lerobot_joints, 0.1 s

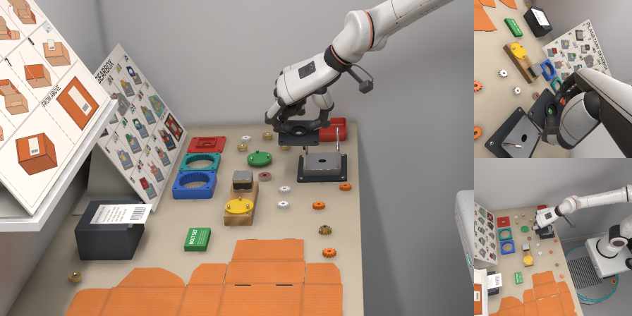R joints 28 -9 131 28 21 -78, 522 -211 918, 9 -34 -94, 99 17 4, 19, tips 24 40 155, 24 95 157, 9 64 90, -14 61 80, -31 59 73. Torso joints 405. Base. Camera 423 1433 1677, 13 -89 -44, -99 -11 -9
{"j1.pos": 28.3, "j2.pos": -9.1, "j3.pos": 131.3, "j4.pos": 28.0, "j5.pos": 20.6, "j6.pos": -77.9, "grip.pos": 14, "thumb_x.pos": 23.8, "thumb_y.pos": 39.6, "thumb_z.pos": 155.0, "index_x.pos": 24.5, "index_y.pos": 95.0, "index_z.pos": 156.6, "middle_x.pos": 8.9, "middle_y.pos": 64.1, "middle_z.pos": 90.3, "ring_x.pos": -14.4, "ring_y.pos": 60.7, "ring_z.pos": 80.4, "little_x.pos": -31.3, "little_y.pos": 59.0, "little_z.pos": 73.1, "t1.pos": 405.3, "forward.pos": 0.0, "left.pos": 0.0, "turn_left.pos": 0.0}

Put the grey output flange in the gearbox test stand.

{"j1.pos": 34.4, "j2.pos": -11.5, "j3.pos": 133.7, "j4.pos": 33.0, "j5.pos": 24.2, "j6.pos": -88.7, "grip.pos": 3, "thumb_x.pos": 25.0, "thumb_y.pos": 54.7, "thumb_z.pos": 148.9, "index_x.pos": 26.9, "index_y.pos": 80.1, "index_z.pos": 149.7, "middle_x.pos": 8.9, "middle_y.pos": 64.1, "middle_z.pos": 89.3, "ring_x.pos": -14.5, "ring_y.pos": 61.0, "ring_z.pos": 80.1, "little_x.pos": -31.3, "little_y.pos": 59.0, "little_z.pos": 72.1, "t1.pos": 405.3, "forward.pos": 0.0, "left.pos": 0.0, "turn_left.pos": 0.0}
